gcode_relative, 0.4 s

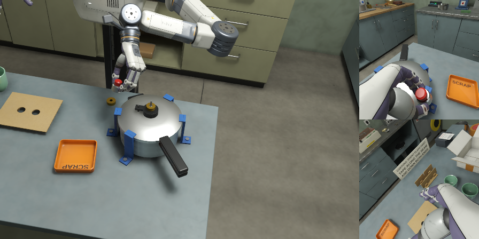R 482 -177 1155, 57 59 -58, 49 -80 -33, 96, tips 15 -12 123, 21 106 124, 4 106 125, -13 107 122, -28 104 102. L 536 164 979, 43 -36 -83, -64 -77 0, 23, tips 15 -27 124, 24 -66 125, 6 -64 125, -10 -42 56, -22 -42 51. Camera 1412 413 1777, -69 -3 -72, -14 99 9

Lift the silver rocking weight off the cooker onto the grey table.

T1 G91 G1 X0.2 Y0.3 Z0.2
T2 G91 G1 X-26.7 Y-80.5 Z-42.0 A-0.1 B0.0 C-4.4 S9.0
